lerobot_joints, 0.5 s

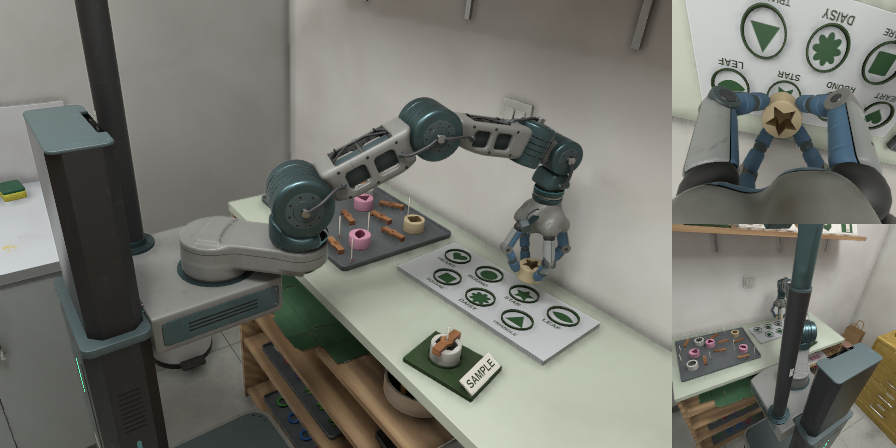R joints 45 -24 56 54 -1 70 -79, 667 -295 94, 1 0 -100, 51 86 1, 49, tips 0 -38 157, 33 0 157, 0 30 157, -34 0 157. Torso joints 590. Base. Camera -273 -868 713, 51 72 -47, 82 -57 3
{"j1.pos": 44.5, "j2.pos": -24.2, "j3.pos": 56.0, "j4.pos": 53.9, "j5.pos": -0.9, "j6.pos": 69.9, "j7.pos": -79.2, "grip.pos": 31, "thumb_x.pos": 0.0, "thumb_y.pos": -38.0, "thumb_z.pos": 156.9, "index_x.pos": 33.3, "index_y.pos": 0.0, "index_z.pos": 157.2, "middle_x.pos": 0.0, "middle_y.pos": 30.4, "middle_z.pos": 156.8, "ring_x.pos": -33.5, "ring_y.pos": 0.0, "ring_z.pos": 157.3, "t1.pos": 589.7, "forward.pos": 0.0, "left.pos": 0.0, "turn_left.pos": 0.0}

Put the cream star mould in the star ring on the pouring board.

{"j1.pos": 44.9, "j2.pos": -25.0, "j3.pos": 59.4, "j4.pos": 56.4, "j5.pos": -0.7, "j6.pos": 63.9, "j7.pos": -79.5, "grip.pos": 22, "thumb_x.pos": 0.0, "thumb_y.pos": -25.6, "thumb_z.pos": 153.0, "index_x.pos": 13.3, "index_y.pos": -2.0, "index_z.pos": 149.2, "middle_x.pos": 0.0, "middle_y.pos": 12.7, "middle_z.pos": 149.3, "ring_x.pos": -12.6, "ring_y.pos": -2.0, "ring_z.pos": 149.3, "t1.pos": 589.7, "forward.pos": 0.2, "left.pos": 0.0, "turn_left.pos": 0.0}
